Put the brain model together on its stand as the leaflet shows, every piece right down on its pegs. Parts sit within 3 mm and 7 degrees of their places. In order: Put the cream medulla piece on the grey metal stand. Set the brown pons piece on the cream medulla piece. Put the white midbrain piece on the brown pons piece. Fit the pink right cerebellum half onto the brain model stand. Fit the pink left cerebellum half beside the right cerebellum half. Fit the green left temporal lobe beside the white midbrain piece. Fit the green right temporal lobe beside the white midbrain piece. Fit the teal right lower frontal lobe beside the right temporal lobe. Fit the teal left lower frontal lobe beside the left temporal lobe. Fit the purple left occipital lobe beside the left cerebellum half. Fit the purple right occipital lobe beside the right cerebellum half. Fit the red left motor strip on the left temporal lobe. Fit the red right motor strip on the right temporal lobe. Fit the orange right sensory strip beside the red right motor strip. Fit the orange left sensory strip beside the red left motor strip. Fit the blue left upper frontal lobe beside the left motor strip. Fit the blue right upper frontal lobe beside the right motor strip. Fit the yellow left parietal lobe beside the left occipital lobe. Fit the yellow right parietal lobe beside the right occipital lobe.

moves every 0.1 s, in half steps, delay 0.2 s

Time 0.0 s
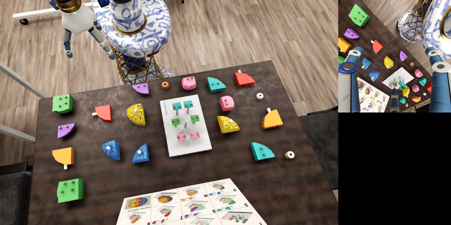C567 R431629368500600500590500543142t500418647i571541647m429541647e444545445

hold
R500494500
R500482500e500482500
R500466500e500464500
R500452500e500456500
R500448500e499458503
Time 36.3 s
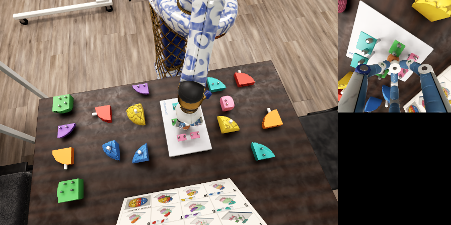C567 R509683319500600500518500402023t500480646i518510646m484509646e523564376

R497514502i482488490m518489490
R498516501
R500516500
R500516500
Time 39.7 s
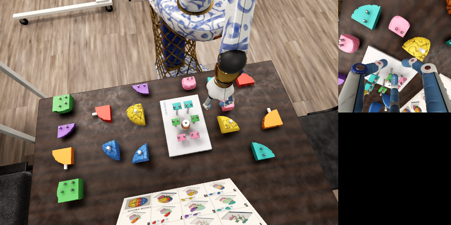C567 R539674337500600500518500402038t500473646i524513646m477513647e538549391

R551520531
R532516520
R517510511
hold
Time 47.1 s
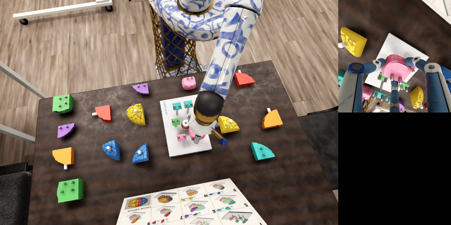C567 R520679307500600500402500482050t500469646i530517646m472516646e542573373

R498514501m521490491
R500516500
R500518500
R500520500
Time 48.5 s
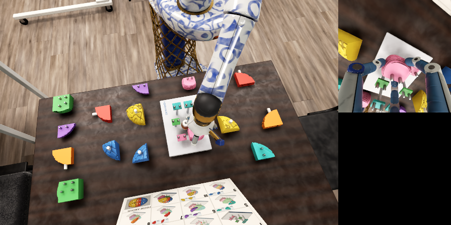C567 R519686308499600498401499485050t500469646i530518646m471517646e543576372

Rt500498500i502501500m499501500
R500502500t500497500i502501500m499501500
Rt500494500i504502500m497503500
Ri503501500m496503500
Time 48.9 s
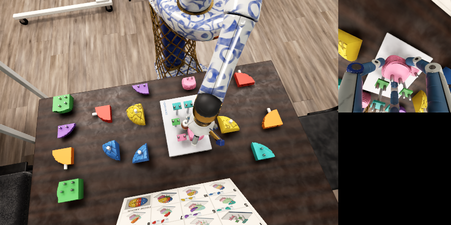C567 R520686308499600497401499485054t500467646i531519646m468518646e543576372

Rm497502500
Rt500498500m499500500
R500490500
R500476500
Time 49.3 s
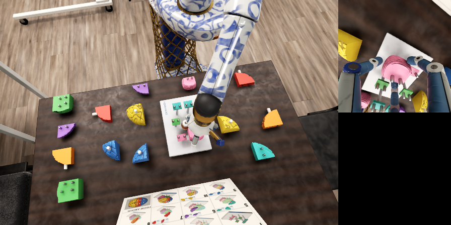C567 R520686308499600497401499485063t500461646i534520646m465520646e543576372

R499454503500498500500
R498430508500496500500
R497426528501488502500
R495438551503476501500
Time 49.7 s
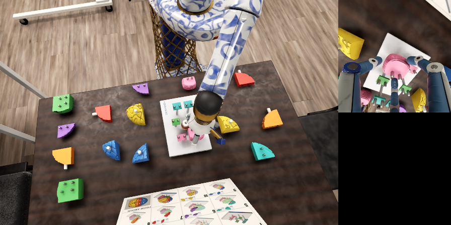C567 R520681308499600497401499484064t500460646i535520646m465520646e543573374

R493464577503464501500
R490494598503454501500
R489514615503446501500
R489522625504442502500
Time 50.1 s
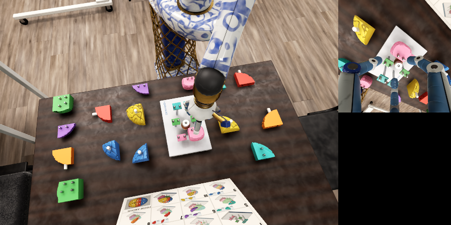C567 R519669318499600497405498468064t500460646i535520646m465520646e542559383

R489524625504442502500
R491524616503446501500
R490534605503450501500
R488548599503454501500
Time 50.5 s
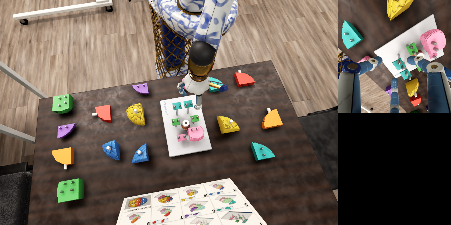C567 R517673343499600498426498433064t500460646i535520646m465520646e536547393

R491552588504460499500
R494546574503466501500
R495534554503474501500
R496520534502484499500
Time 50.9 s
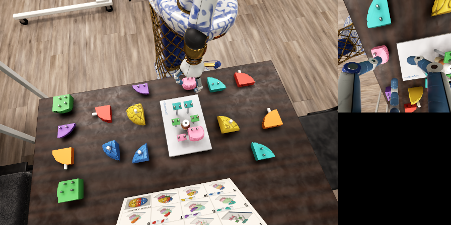C567 R515682364500600499452499412064t500460646i535520646m465520646e527544395

R498510518502492499500
R500504507
hold
R500500500500500500500
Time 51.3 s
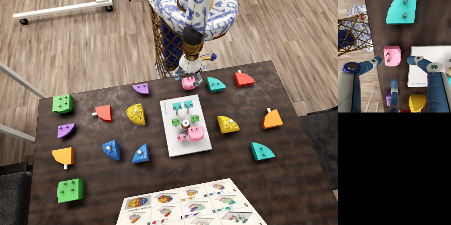C567 R514687372500600500465500406064t500460646i535520646m465520646e522545393

hold
hold
hold
R501508502t500494500i505503500m495503500
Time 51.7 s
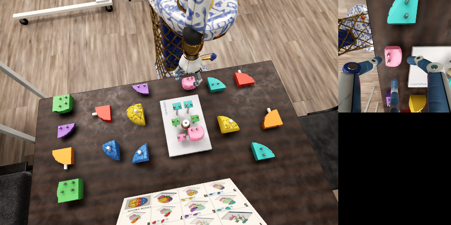C567 R514687373500600500466500406064t500460646i535520646m465520646e522545393

R501518504
R501526504
R499532503
R500536500
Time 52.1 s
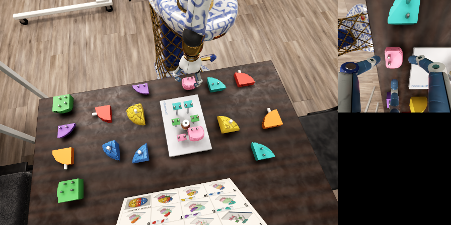C567 R514690373500600500465500406072t500455646i538522646m462522646e521547391

R500536500
R500530500
R500522500
R500512500
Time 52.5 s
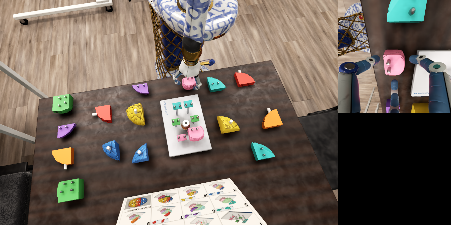C567 R515697373500600500465500406075t500454646i539523646m461522646e518553385

hold
hold
hold
Rt500505500i496498500m504498500
hold
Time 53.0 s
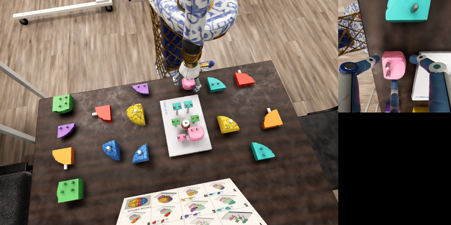C567 R515699373500600500466500406075t500454646i539523646m461522646e516556383

Ri496498500
Rt500505500i496498500m504498500
Ri496497500m504498500
Rt500504500i496497500
Rt500504500i496497500m504498500
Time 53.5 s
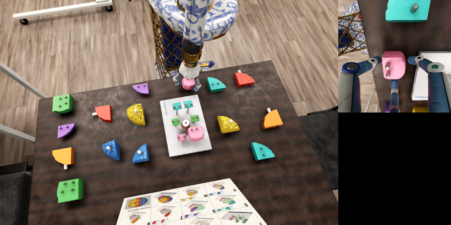C567 R515699373500600500466500406066t500460646i535521646m464520646e516556383

Rt500504500i496498500m504498500
Rt500504500i496498500m504498500
Rt500499500i499500500m504498500
Rt500501500i499499500m501499500
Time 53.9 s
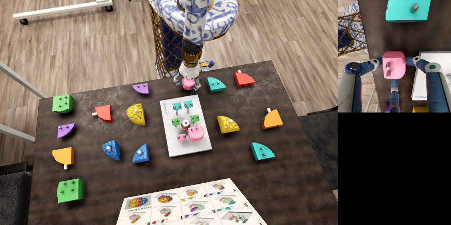C567 R515699373500600500466500406056t500464646i531518647m469518646e516556383

Rt500507498i491495497m508495498
Rt500514496i483490494m516491494
Rt500517494i478488491m521488491
R500492500m520489492
R500478500i480488492
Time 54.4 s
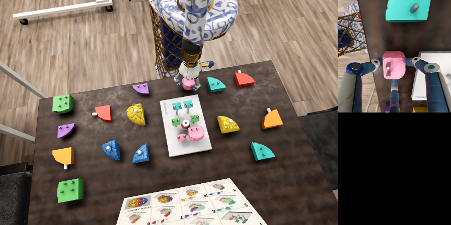C567 R515699373500600500466500406051t500466646i529517646m471516646e516556383

R498458487t500515495
R493438464
R489422440
R487412425
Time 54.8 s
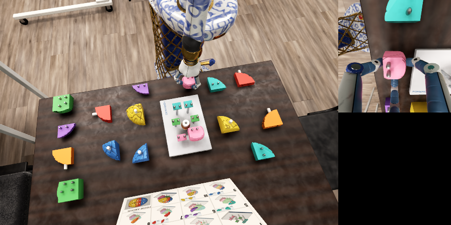C567 R514693371500600500465500406050t500467646i528517646m472516646e518552386

R485412416
R485418412
R482438407
R479462399
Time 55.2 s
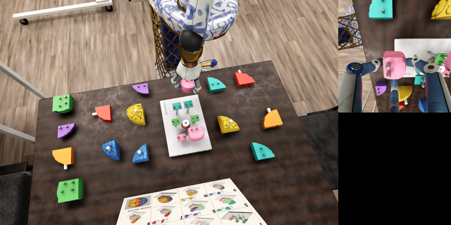C567 R511675355500600500465500406050t500467646i528517646m472516646e526543395

R479480389
R478488380i481487491m519490492
R477490378e496562440
R478490383
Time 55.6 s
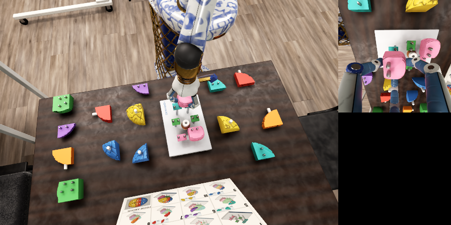C567 R507667333500600501465501406050t500467646i528517646m472516646e527547391

R482500397497498499500
R484520417
R489540443
R493556468
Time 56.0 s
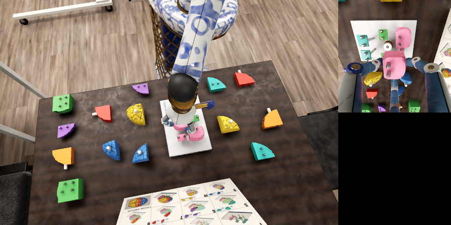C567 R502667310500600501466501406050t500467646i528517646m472516646e525561378

R497556485
R499542496
R500522500
R499508503
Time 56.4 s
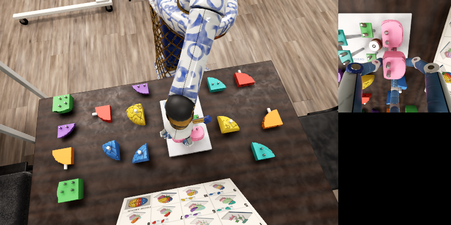C567 R501677303500600501466501406050t500467646i528517646m472516646e523573371

R498502501
hold
R500500500
hold
hold
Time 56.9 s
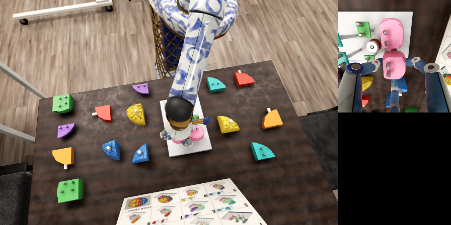C567 R501679304500600500466500406050t500467646i528517646m472516646e523574370

R505502504499498498500
R507504507
R507504507499498498500
R506504506498496497500
R505508504i481486492m519491493
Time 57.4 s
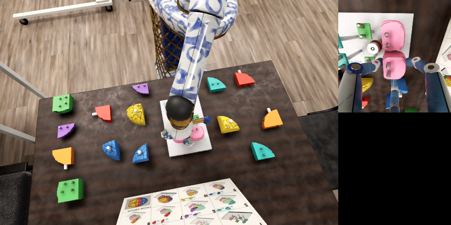C567 R502680304501600499467499406050t500467646i528517646m472516646e523574371

R502514503
R500518500
R500520500
R500518500
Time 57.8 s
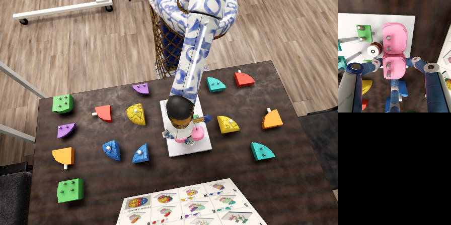C567 R503683305502600498469499405050t500467646i529517646m473517646e522574371

R500516500
R500508500
hold
hold
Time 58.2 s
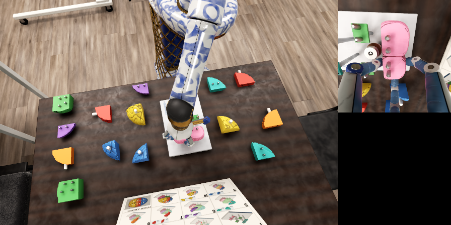C567 R503686305502600498469499405050t500467646i529516646m473516645e522576369

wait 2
R500504500t500508498i489493496m509495497
Rt500501500i499500500m501500500
Rt500499500i501500500m499500500
Rt500499500i501501500m499501500
Rt500498500i501501500m498501500
Rt500498500i502501500m498501500
Rt500497500i503501500m497502500
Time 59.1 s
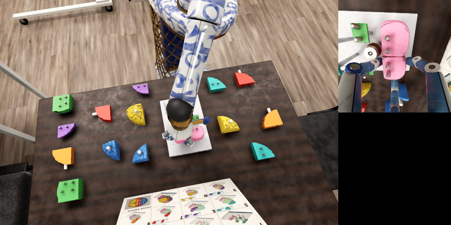C567 R502686305502600498469499405054t500464646i531518646m471517646e522576369

Rm498501500
Ri502501500m498501500
Rm498501500
R500494500t500499500i501501500
R500486500m498501500
R500470500m498501501
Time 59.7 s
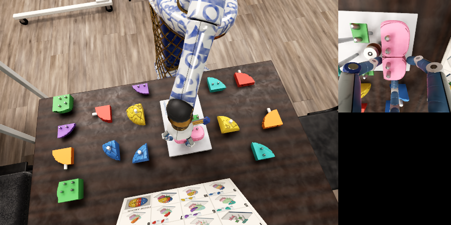C567 R503687305502600498469499405061t500461646i534519646m468519646e522576369

R500452500
R500444500
R500446500
R500458500
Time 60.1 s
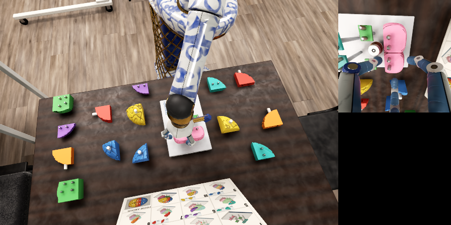C567 R503679305502600498469499405064t500460646i535520646m465520647e522573371

R500474500
R500486500
R500494500
hold
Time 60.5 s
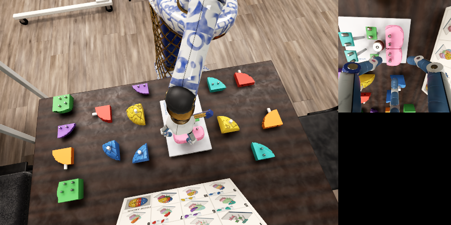C567 R503671305502600498469499405064t500460646i535520646m465521647e523568374

hold
hold
B500496500
B500490500
B500482500
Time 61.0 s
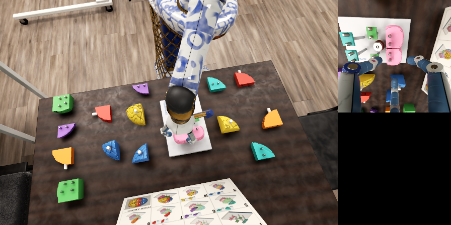C567 R503671305502600498469499405064t500460646i535520646m465521647e523568374

B501475500
B501468500
B501462500
B501456500
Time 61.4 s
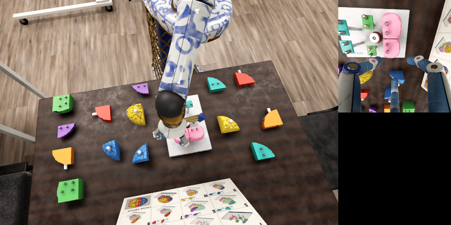C567 R495671301502600498469499405064t500460646i535520646m465521647e517568371

B502451500
B502447500
B502445499
B501442499
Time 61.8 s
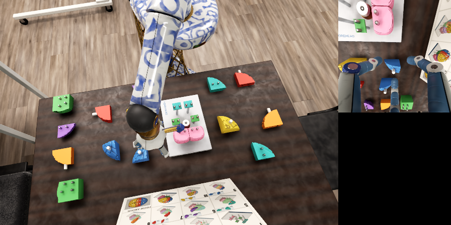C567 R478671292502600498469499405064t500460646i535520646m465521647e500568362

B501441500
B502441500
B502442500
B502444500
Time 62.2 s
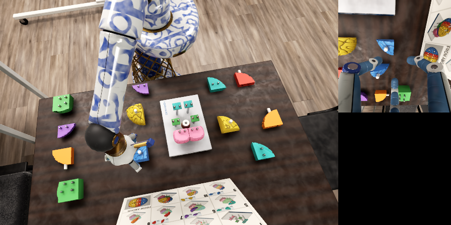C567 R455671281502600498468499405064t500460646i535520646m465521647e478568351

B502446500
B502451500
B501455500
B501461500
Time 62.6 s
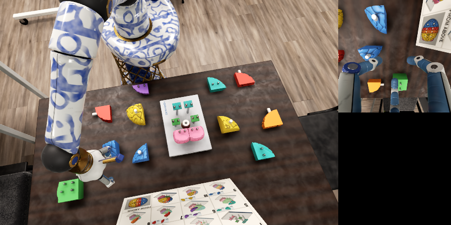C567 R434671270502600498468499405064t500460646i535520646m465521647e457568340

B501467500
B501474499
B500481500
B500489500
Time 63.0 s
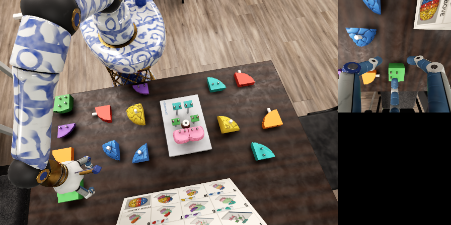C567 R420671263502600498468499405064t500460646i535520646m465521647e442568333

hold
hold
hold
hold
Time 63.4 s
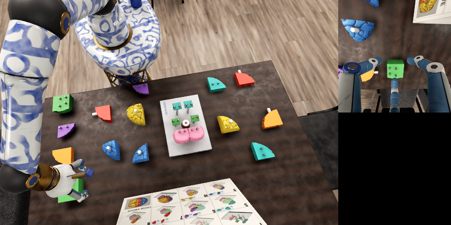C567 R417671261502600498468499405064t500460646i535520646m465521647e437568330

hold
hold
R500484500t500495501i504503500m496502500
R494470499t500490501i509505500m492504500
R476468492t500485500i513508500m487507500
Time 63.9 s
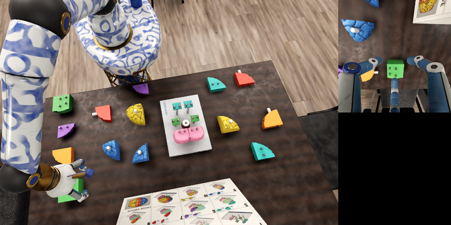C567 R417671262502600498468499405064t500460646i535520646m465521647e437568330

R454476485501502502500t500484500i514508500m485508500
R434494476m489506500
R425514473502504503500
R434544476i503502500
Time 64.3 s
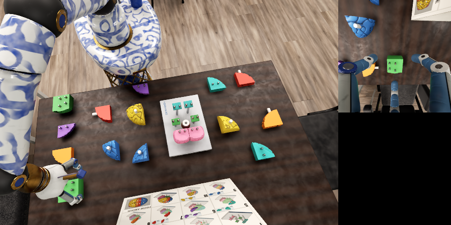C567 R412665260502600498468499405090t500446647i546526647m454526647e435567331

R454568485
R473576492
R485572495
R493554497
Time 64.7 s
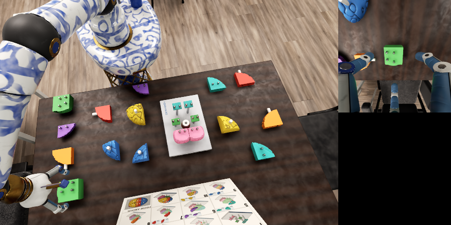C567 R398673255501600500466500406103t500440647i552530647m448530647e427579325

R496532498
R499514498
R500506500
hold
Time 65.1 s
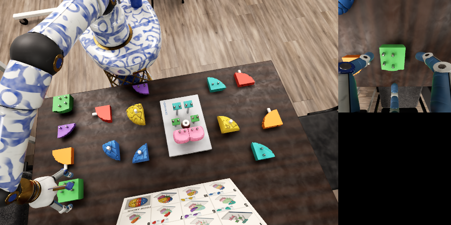C567 R396685255501600500466500406103t500440647i552530647m448530647e424587323

hold
hold
R499508503501502502500
R499518506
R498526508
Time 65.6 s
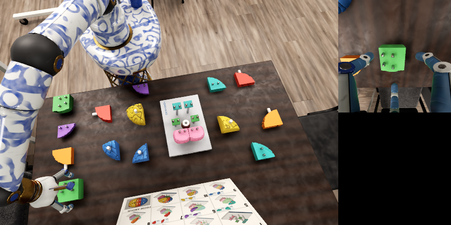C567 R396686255500600499466500406103t500440647i552530647m448530647e424587323

R499530506
R499532503
R500532500
R500526500
